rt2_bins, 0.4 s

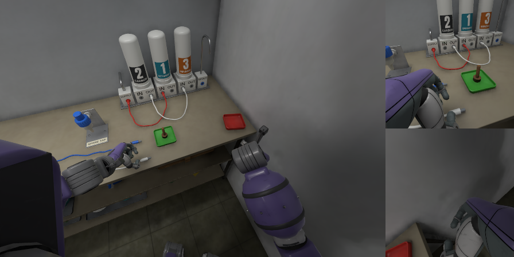R 477 -132 80, 76 24 -61, -14 -85 -51, 15, tips 17 26 107, 17 68 108, 6 43 74, -10 40 66. L 336 290 60, 27 -39 -88, -80 -60 2, 15, tips 17 -26 106, 17 -68 108, 6 -44 75, -10 -41 66. Base. Head 14 52. Camera 130 18 589, 60 15 -79, 24 -97 0

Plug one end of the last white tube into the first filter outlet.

0 128 128 128 128 128 128 214 128 128 128 128 128 128 128 128 128 128 128 128 124 131 112 133 128 125 214 128 128 128 128 128 128 128 128 128 128 128 128 128 128 128 128 128
